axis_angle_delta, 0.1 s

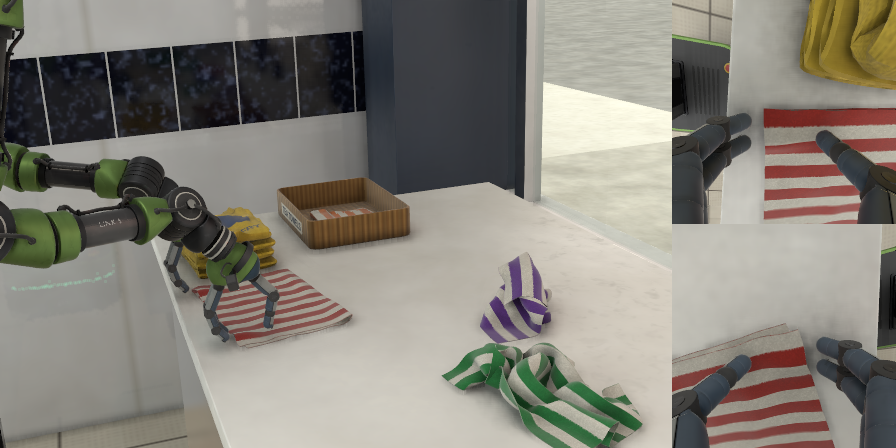R 378 -135 31, 11 0 -99, -98 15 -10, 61, tips 0 -40 145, 12 38 146, -12 38 147. L 354 132 31, 11 0 -99, 99 6 11, 60, tips 0 39 146, 12 -38 147, -12 -38 147. Base. Camera 91 -1484 644, 31 90 -30, 94 -34 -5

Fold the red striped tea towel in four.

right position: -0.4 0.1 0.6; rotation: 0.03 1.00 0.00 1.8; gripper: 6.1; thumb: 0.0 -0.1 -0.1; index: 0.0 0.1 0.0; middle: 0.0 0.0 0.0
left position: -0.4 -0.1 0.5; rotation: 0.03 1.00 0.00 1.8; gripper: 6.0; thumb: 0.0 0.0 0.0; index: 0.0 -0.1 0.0; middle: 0.0 -0.1 0.0
